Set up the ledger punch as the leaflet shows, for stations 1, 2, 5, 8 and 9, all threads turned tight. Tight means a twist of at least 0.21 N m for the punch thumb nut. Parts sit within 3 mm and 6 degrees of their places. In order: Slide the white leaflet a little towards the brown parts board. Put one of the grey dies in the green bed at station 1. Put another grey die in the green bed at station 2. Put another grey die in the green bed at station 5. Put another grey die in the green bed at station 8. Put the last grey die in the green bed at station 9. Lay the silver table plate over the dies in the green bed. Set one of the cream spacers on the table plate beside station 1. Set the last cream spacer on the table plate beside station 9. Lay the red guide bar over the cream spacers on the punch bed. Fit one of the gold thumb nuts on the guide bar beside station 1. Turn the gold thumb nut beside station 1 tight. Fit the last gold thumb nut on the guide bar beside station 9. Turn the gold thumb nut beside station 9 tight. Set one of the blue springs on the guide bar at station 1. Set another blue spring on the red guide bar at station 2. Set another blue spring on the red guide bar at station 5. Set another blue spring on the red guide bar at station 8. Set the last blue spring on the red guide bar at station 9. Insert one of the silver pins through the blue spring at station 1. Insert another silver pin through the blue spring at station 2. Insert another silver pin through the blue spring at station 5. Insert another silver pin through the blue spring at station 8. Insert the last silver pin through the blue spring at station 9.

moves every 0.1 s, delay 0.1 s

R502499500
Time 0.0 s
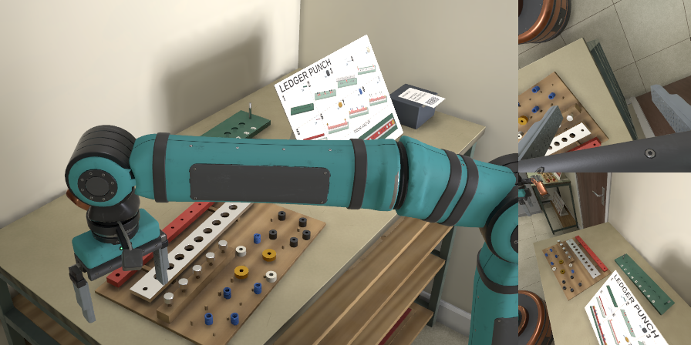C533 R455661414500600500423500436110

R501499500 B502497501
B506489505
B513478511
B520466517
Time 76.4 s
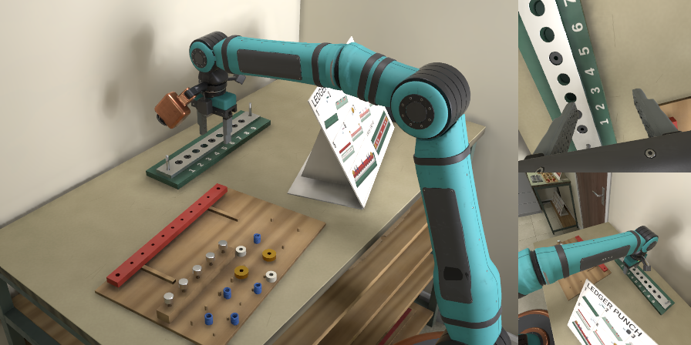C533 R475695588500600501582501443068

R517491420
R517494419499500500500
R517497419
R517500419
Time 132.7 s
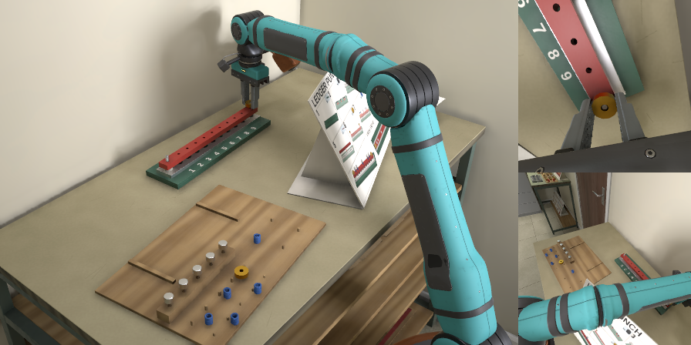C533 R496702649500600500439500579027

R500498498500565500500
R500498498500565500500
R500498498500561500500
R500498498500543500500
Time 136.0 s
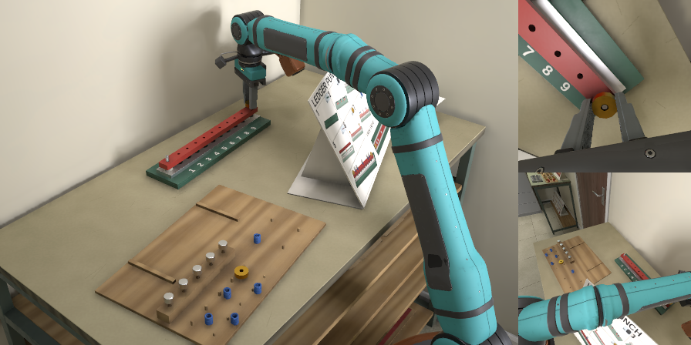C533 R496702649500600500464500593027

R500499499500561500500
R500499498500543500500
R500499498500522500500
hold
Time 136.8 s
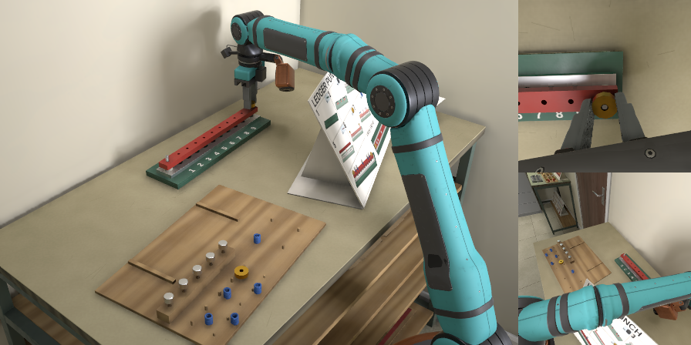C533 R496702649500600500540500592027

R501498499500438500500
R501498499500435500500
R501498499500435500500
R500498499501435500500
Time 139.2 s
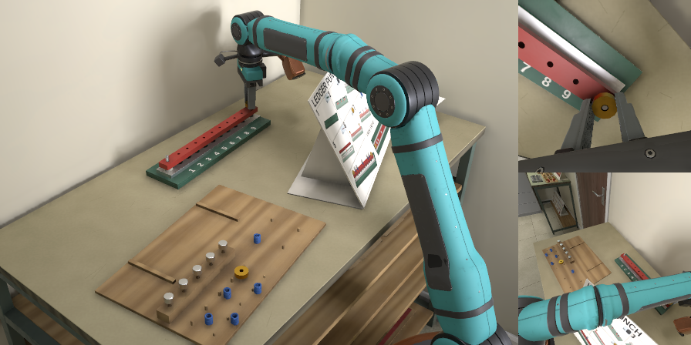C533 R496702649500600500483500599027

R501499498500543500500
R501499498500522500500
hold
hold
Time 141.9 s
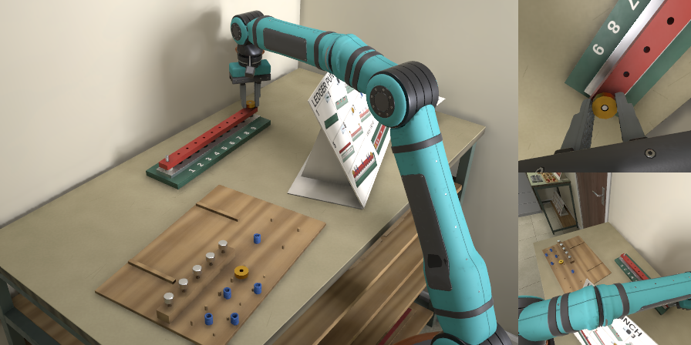C533 R496702649500600499401500483027

R500498499501566500500
R500498499500566500500
R500499499500565500500
R500499499500565500500
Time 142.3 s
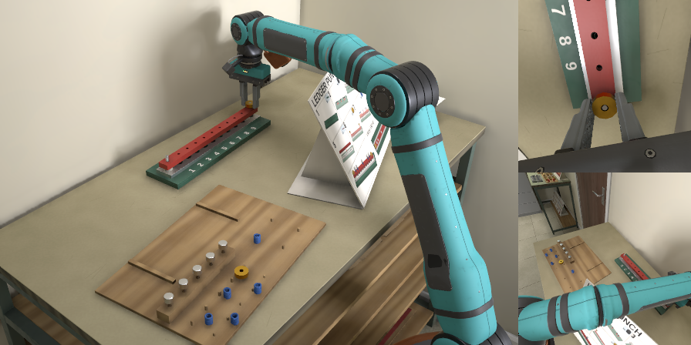C533 R496702649500600500418500558027

R501499499500565500500
R501499499500565500500
R501498498500565500500
R501498498500561500500
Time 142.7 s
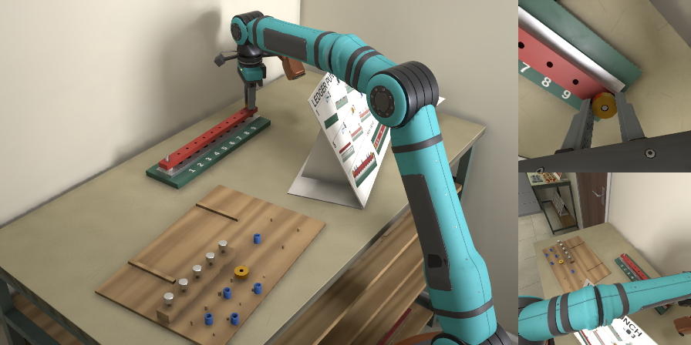C533 R496702649500600500483500599027

R501498498500543500500
hold
R501498498500506500500
hold
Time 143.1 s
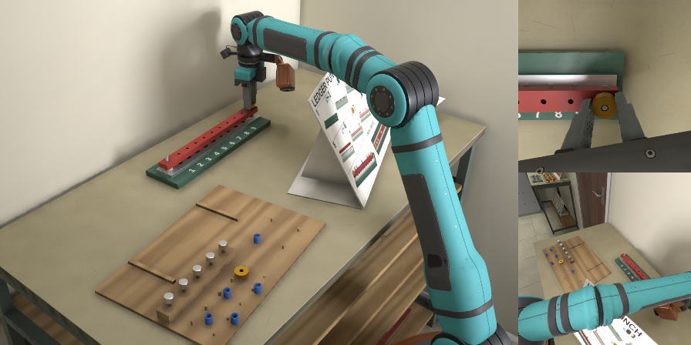C533 R496702649500600500539500592027

hold
R500498499
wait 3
R501498498500479500511
R501498498500458500500
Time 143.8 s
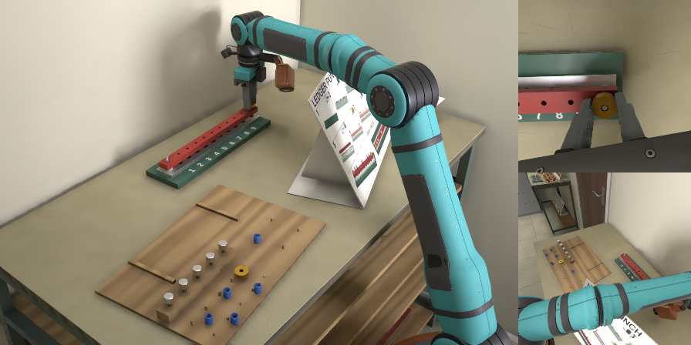C533 R496702649500600500540500592027

R501498498500440500500
R501498498500436500500
R501498498500435500500
R500499499500435500500
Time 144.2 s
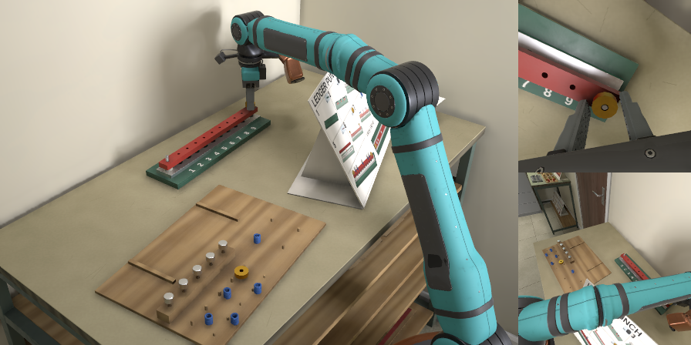C533 R496702649500600500483500599038

R500499499500435500500
R500499499501435500500
R500498498501435500500
R500498498501435500500
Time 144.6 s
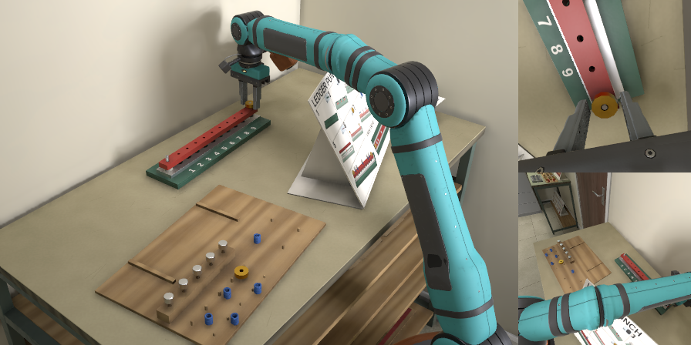C533 R496702649500600499418501558038

R500498498500435500500
R500499499500437501500
R500499499500455501500
R500498499501479501462
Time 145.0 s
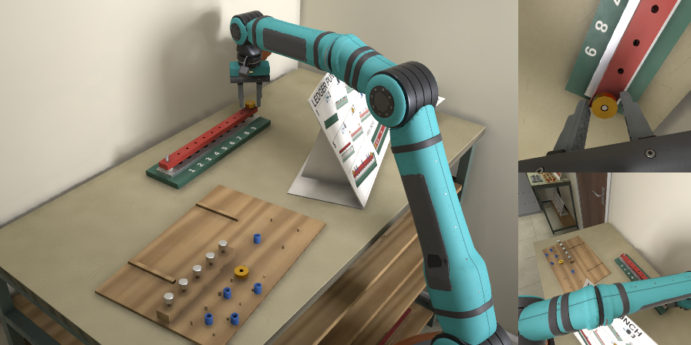C533 R496702649501600500401501483038

R501498499501513500500
R501498499500540500500
R500498498500558500500
R500498498500565500500
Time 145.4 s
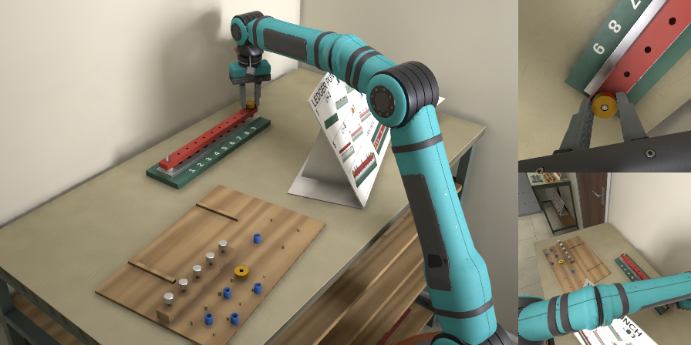C533 R496702649500600500402500481029

R500498498500566500500
R500498498500565500500
R500498498500565500500
R500498498500565500500
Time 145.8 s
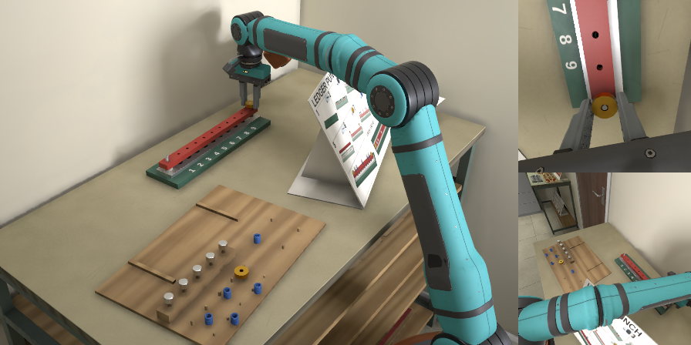C533 R496702649500600500417500556029

R500498498500565500500
R500498498500565500500
R500498498500565500500
R500498498500562500500
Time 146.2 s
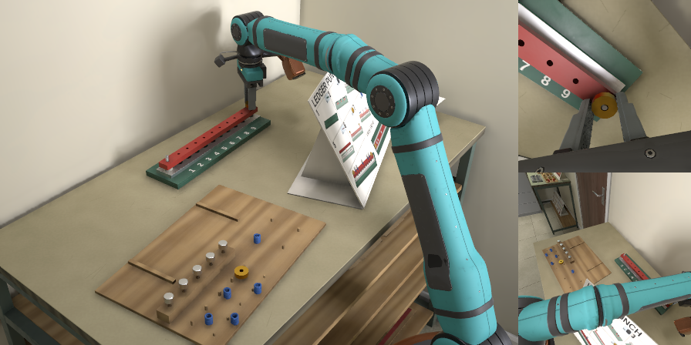C533 R496702649500600500481500598029

R500498498500545500500
hold
R500498498500507500500
hold
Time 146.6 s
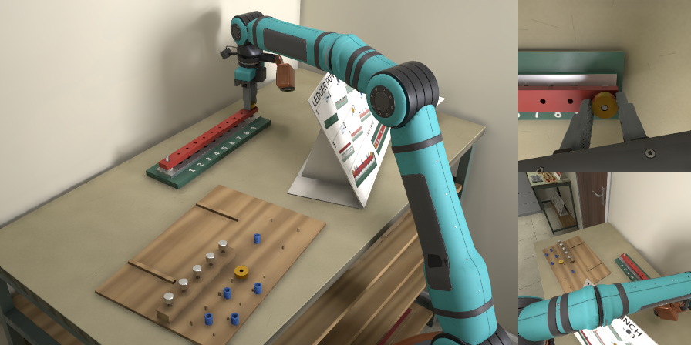C533 R496702649500600500539500592029

hold
R500498498500478500510
R500498498500456500509
R500498498500438500500
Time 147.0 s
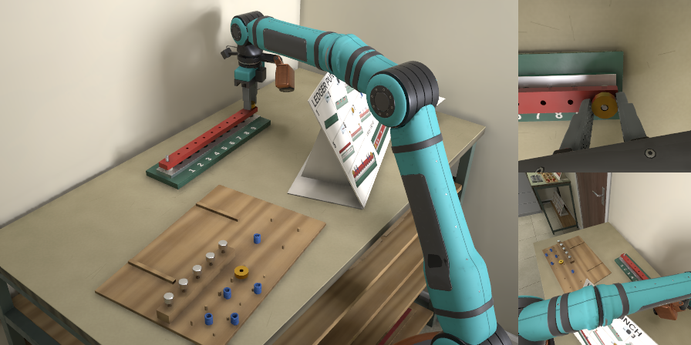C533 R496702649500600500536500593030

R501499499500435500500
R501499499500435500500
R500499499500435500500
R500498499500435500500
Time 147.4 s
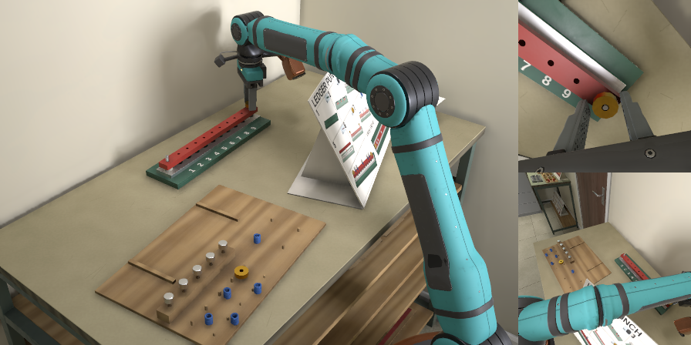C533 R496702649500600500462500593038

R500498499501435500500
R500498499501435500500
R500498498501435501500
R500499498500435501500
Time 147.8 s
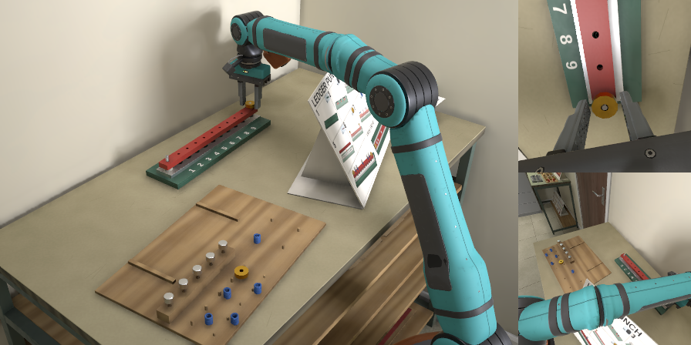C533 R496702649500600500408500539038

R500499499500439500500
R501498499500457500500
R500498499501482500462
R501498499500516501500
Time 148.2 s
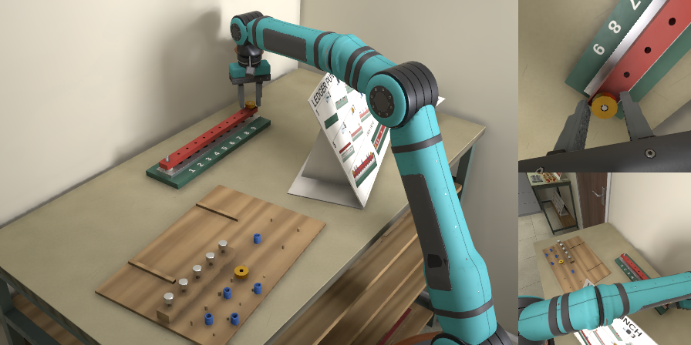C533 R496702649501600500405501468038

R500498499500542501500
R500498499500559500500
R500498499500565500500
R500498498500566500500
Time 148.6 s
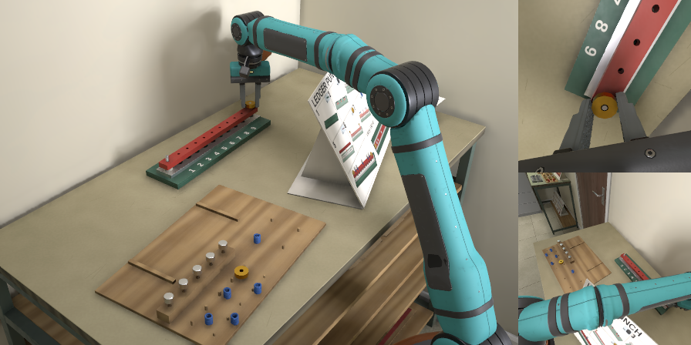C533 R496702649500600500400500502029

R500498498500565500500
R500498498500565499500
R500498498500565499500
R500498498500565500500
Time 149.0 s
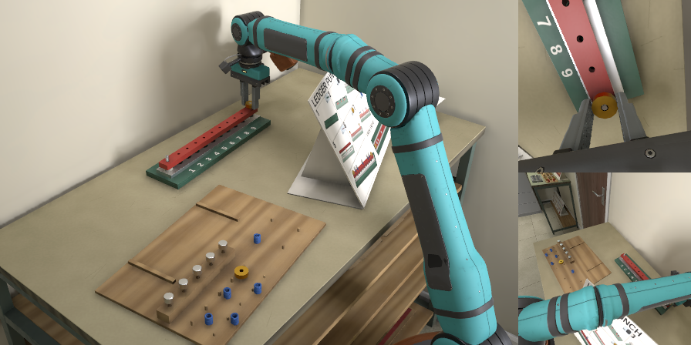C533 R496702649500600500431500572029

R500498498500564500500
R500498498500564500500
R501498498499561500500
R501498498499543500500
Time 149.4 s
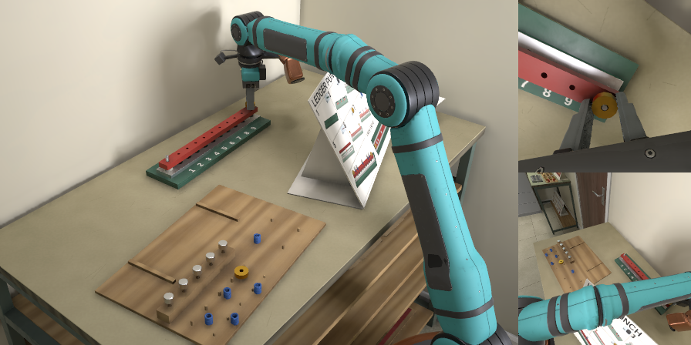C533 R496702649500600500502500600029

R501498498500522500500
hold
R500498498
R500498498499500500500
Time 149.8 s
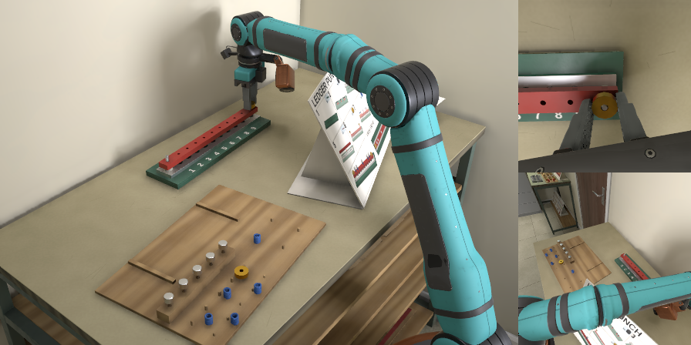C533 R496702649500600500540500592029

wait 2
R500498498500478500510
R500498498500456500509
R500498498500438500500
R501499499500435500500
